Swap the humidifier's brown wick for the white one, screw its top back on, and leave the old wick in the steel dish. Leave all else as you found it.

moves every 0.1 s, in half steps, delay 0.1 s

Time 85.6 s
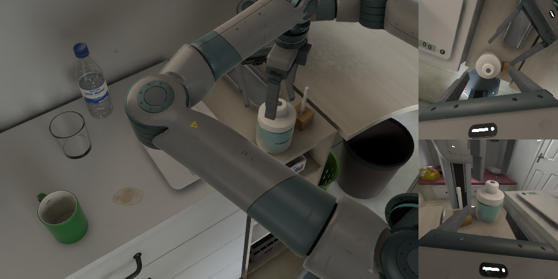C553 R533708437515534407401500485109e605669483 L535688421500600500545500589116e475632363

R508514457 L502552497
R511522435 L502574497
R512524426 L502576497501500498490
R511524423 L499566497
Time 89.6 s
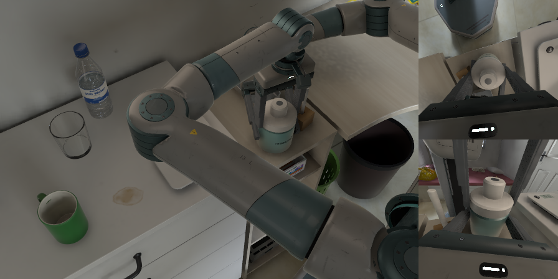C553 R536716415515534407401500485093e610675483 L535705421500600500413500450093e474640363

L501498496500374500500
L501498496500374500500
L502498497500374500500e500494500
L502498497500376500500
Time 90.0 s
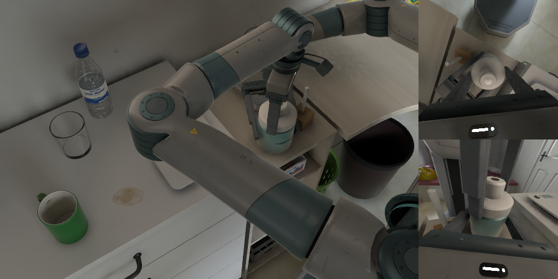C553 R536716415515534407401500484093e610675483 L535705421500600500472500404093e474639363

L502498497500390500500
L502498497500410500500
L502498497500442500500
hold
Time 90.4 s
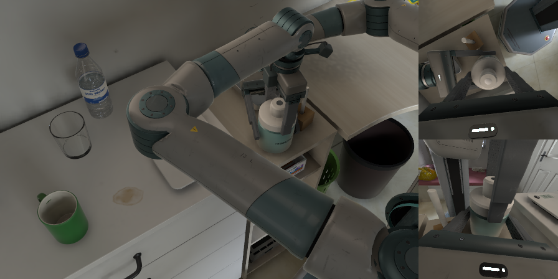C553 R536716415515534407401500484093e610675482 L535705421500600500534500406093e474638363

hold
hold
hold
L502498497500500500511
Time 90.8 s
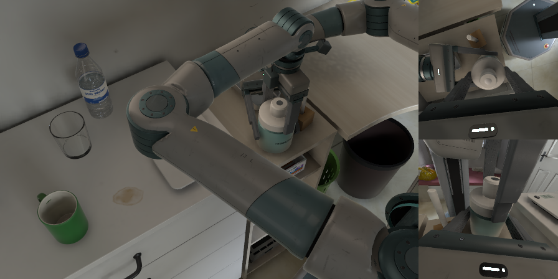C553 R536716415515534407401500484093e610675482 L535705421500600500541500409093e474638363

hold
hold
hold
L498498499500518500500
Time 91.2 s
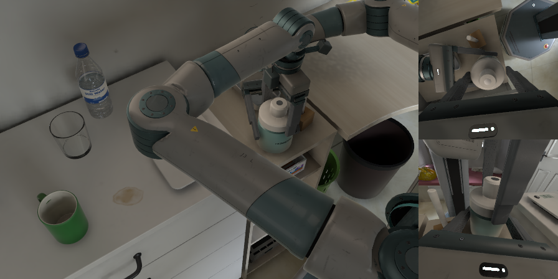C553 R536716415514534407401500485093e610675482 L536705421500600500541500409104e474638363

L498498499500548500500
L499498497500582500500e500504500
L501498498500608500500
L501498498500624500500
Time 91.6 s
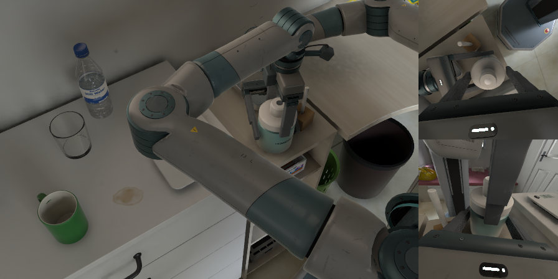C553 R536716415514534407401500485093e610675482 L535705421500600500510500401104e474638363

L501498498500630500500
L499500497500632500500
L499500497500630500500e500508500
L501498498500630500500
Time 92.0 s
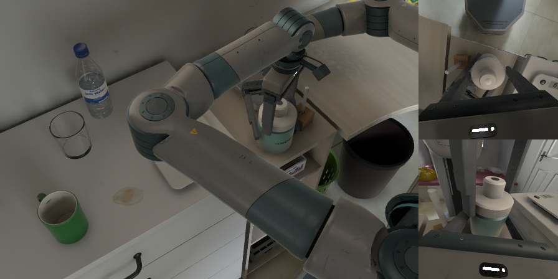C553 R536716415514534407401500485093e610675482 L535705421500600500437500422104e474639363

L501498498500632500500
L501498498500632500500
L501498498500632500500
L499498497500630500500e502500501
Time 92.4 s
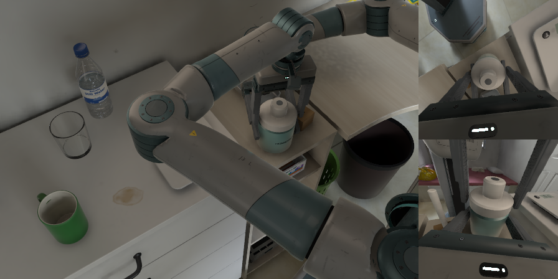C553 R536716415514534407401500485093e610675482 L535705421500600500400500491104e474641363

L499498497500630500500
L499498497500632500500
L501498498500632500500
L501498498500632500500
